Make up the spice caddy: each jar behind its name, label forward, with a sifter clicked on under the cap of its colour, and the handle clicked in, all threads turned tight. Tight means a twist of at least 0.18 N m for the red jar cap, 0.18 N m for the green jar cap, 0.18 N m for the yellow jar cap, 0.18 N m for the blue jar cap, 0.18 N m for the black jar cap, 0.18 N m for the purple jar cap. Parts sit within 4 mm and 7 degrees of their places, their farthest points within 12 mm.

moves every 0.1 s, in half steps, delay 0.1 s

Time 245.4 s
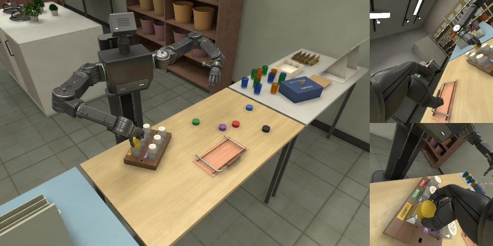C538 R438719487500600500539500592037t512515604i521565605m505564605r491536547l482536543e364659489 L535683562490586451516550585049t513492605i520430605m505430605r492466555l483468550e515657671

R496502501500564500500e447486509
R496502501500586500500
R496502501500598500500
R496502501500604500500
R496502503500606498500t504522495i498489498m500490498e441458522
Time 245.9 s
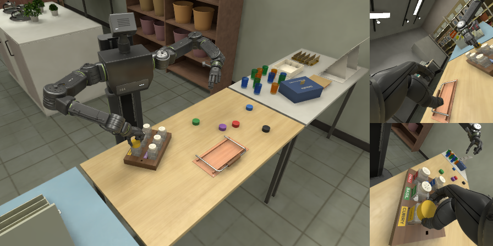C538 R437719487499600499584501554037t511515604i521565605m505564605r491536547l482536543e352656491 L534683562490586451516550585049t513492605i520430605m505430605r492466555l483468550e515657671

R494502503500608498500e451456523
R494502503500606498500e463462521
R495502505502606498500e466488514
R497504505502606498500e481498507
R497504505500606498500
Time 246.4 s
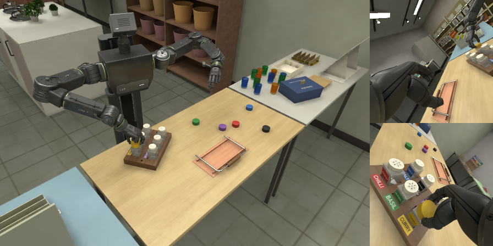C538 R437719487498600500600502492037t512515604i520565605m505565605r491536547l482536543e344650495 L535683562490586451516550585049t513492605i520430605m505430605r492466555l483468550e515657671

R498502502499608496500
R498502502497608496500
R498502502497608496500
R498502502498608498500e566498481
R500502502500608498500e588484483
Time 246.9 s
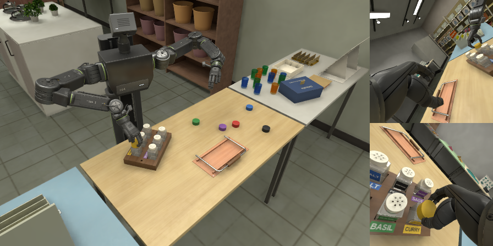C538 R437719487499600500568501427037t512515604i520565605m505565605r491536547l482536543e350651493 L534683562490586451516550585049t513492605i520430605m505430605r492466555l483468550e515657671

R501502504500608500500e606458490
R501502504498606500500e624432503
R499502504498604500500e633416518
R498502502498592500500e625418529
R498502500498576502500t504517496i499491498m500491498e605430533
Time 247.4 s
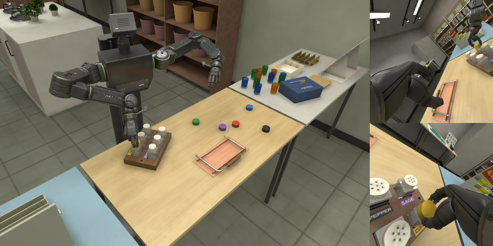C538 R438719488501600501504501400037t511515604i520565605m505565605r491536547l482536543e372639493 L534683562490587451516550585049t513492605i520430605m505430605r492466555l483468550e515657671

R498500498498550502500t501506500i499497500m500497500e574450528
Rt500499500i500501500m500501500e544466521
R497500496500512500500t500499500i500501500m500501500e525476516
R495498497500502500500t501498500i500502500m500502500
R496498499500484500500t501498500i500502500m500502500e495484509
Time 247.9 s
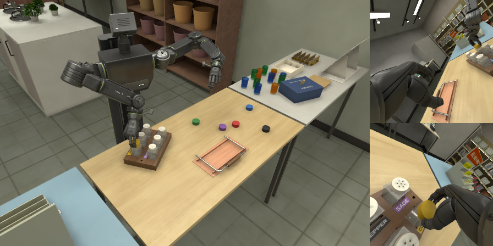C538 R437719487500600500483500401042t511512605i520567605m505567605r491536547l482536543e381632498 L535683562490586451516550585049t513492605i520430605m505430605r492466555l483468550e515657671

R498498498500462500500t501494500i500505500m500505500r500499501l500499501
R498498500500436500500t501492500i500505500m500505500r500498503l501497502e446502493
R498500500500416500500t501495500r500499505l501497504e418522482
R498500502500402500500r500499504l500499504e388554473
R498500502500398498500l500500503e371580471
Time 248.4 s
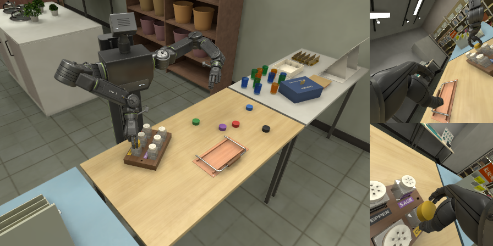C538 R438719487499600501532501405054t512506605i520572605m505572605r492534552l482533547e370633496 L535683562490586451516550585049t513492605i520430605m505430605r492466555l483468550e515657671

R498498500500396498500r500500502e366596478
R496498499500394498500l501499502e381584492
R496498499498394498500r500500502l500500501e403566503
R498498498500394498500r500500502l500500502e424548507
R498498500500394498500e448534507
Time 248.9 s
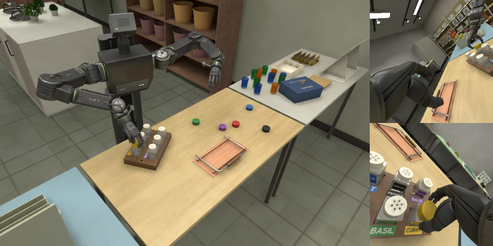C538 R438719487498600500583502444054t512506605i520573605m505572605r492534554l482533549e348648494 L534683562490586451516550585049t513492605i520430605m505430605r492466555l483468550e515657671

R500498500501394496500r500500501
R500496498501394496500
R500496498501396496500
R502496500499396496500
R500498502499394496500
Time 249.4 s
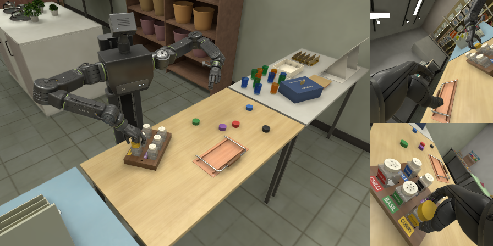C538 R438719487498600499598502520054t512506605i520573605m505572605r492534555l482533550e345654493 L534683562490586451516550585049t513492605i520430605m505430605r492466555l483468550e515657671

R501498504501392496500
R499498504502392498500e555536480
R499498504502392498500
R499496504502396498500t500503500i500497500m500497500e580510482
R498498502502408498500t500508500i500495500m500492500
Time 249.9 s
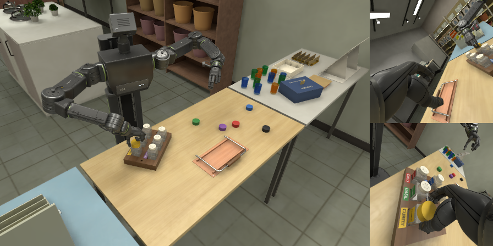C538 R438719487500600500565501576053t512506605i520572605m505572605r492534555l482533550e356662490 L534683562490587451516550585049t513492605i520430605m505430605r492466555l483468550e515657671

R498498502502426498500t500510500i500495500m500495500e565496491
R498498502500452500500t500504500i500495500m500495500
Rt500498500i500495500m500496500
R498498502498490500500t500499500i500498500m500498500
R498500500500500500500t500517497i499494499m500494498r500500499l501500499
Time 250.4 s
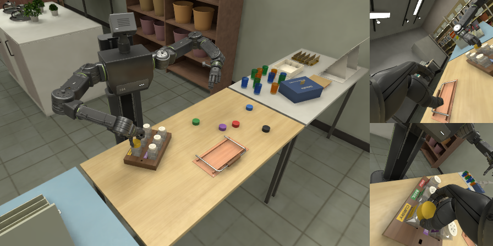C538 R438719488500600500535500594041t513511605i520564605m505565605r492534555l482533550e364661489 L535683562490586451516550585049t513492605i520430605m505430605r492466555l483468550e515657671

R498500500500516500500t502534490i498486497m499486495r500500498l501500498
R498500500500538500500t504543483i498480495m499480492
R498500500500564500500t504539485i498481495r500500498l501500498e452490506
R498500500500584500500t503536487m500479493r500500498l501500498
R498500500500598500500t502528492i498486497m500485496r500500498
